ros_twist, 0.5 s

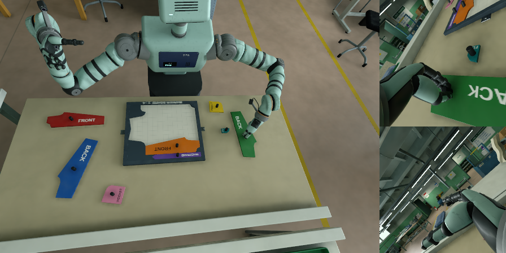R 373 -349 1267, 39 91 10, 92 -40 3, 81, tips 13 -10 103, 18 89 104, 3 89 105. L 472 329 843, 0 0 -100, -79 62 0, 6, tips 12 -28 104, 21 -46 106, 6 -47 105. Base. Camera 852 -103 1692, -46 15 -88, 12 99 11

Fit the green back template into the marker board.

right_twist: {linear: {x: 0.000, y: 0.000, z: 0.000}, angular: {x: 0.00, y: 0.00, z: 0.00}}
right_gripper: {position: 0.081}
right_thumb: {thumb_x: 0.000, thumb_y: 0.000, thumb_z: 0.000}
right_index: {index_x: 0.000, index_y: 0.000, index_z: 0.000}
right_middle: {middle_x: 0.000, middle_y: 0.000, middle_z: 0.000}
left_twist: {linear: {x: 0.000, y: 0.000, z: 0.037}, angular: {x: 0.00, y: 0.00, z: 0.00}}
left_gripper: {position: 0.000}
left_thumb: {thumb_x: 0.000, thumb_y: 0.002, thumb_z: 0.001}
left_index: {index_x: 0.000, index_y: 0.003, index_z: 0.000}
left_middle: {middle_x: 0.000, middle_y: 0.000, middle_z: 0.000}
cmd_vel: {linear: {x: 0.000, y: 0.000}, angular: {z: 0.000}}
